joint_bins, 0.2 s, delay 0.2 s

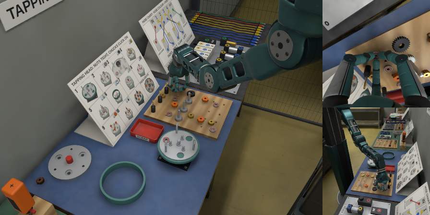R joints 26 37 47 -13 -46 -159, 574 -264 19, 0 0 -100, -76 65 0, 11, tips 0 -13 150, 12 7 151, -12 7 150. Torso joints 790. Base. Camera -31 573 846, 47 -56 -68, -77 -64 -1

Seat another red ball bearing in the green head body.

128 126 131 128 127 128 0 128 129 127 127 127 127 129 127 127 144 128 128 128
